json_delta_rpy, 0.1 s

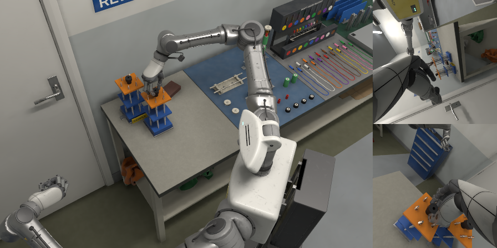R 594 -325 252, -1 -1 -100, 35 94 -2, 24, tips 15 30 134, 26 70 135, 7 71 135, -11 44 63. L 732 238 261, 62 -71 -34, 75 66 0, 8, tips 17 -33 122, 18 -69 124, 7 -46 80, -11 -43 71. Base. Camera 58 633 1362, 23 -58 -78, -92 -38 1

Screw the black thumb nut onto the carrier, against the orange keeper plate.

{"right": {"rotation": {"roll": 0.2, "pitch": -0.4, "yaw": -9.8}, "grip": 0.09}}
